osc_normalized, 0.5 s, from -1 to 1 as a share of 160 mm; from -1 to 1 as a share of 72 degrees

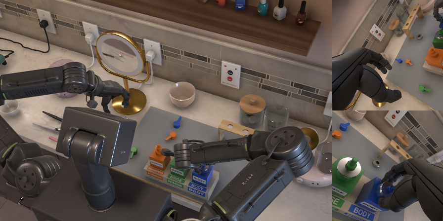R 425 -67 987, 0 0 -100, 99 -12 0, 28, tips 9 19 104, 20 57 105, 6 61 106, -8 35 47, -18 35 43. L 425 220 1129, 0 0 -100, -86 50 0, 44, tips 13 -11 105, 20 -67 106, 5 -67 105, -8 -34 56, -18 -33 49. Base. Camera -331 -415 2192, 57 34 -75, 46 -89 -6

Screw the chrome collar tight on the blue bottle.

[0.005, 0.004, 0.000, 0.001, -0.001, 0.009, 0.69, 0.013, 0.007, -0.005, 0.000, 0.000, 0.000, 0.000, 0.000, 0.000, 0.000, 0.006, -0.003, 0.000, 0.000, 0.000, 0.000, -0.002, 0.001, 0.000, 0.000, 0.000, -0.10, 0.000, 0.000, 0.000, 0.000, 0.000, 0.000, 0.000, 0.000, 0.000, 0.000, 0.000, 0.000, 0.000, 0.000, 0.000, 0.000, 0.000, 0.000]
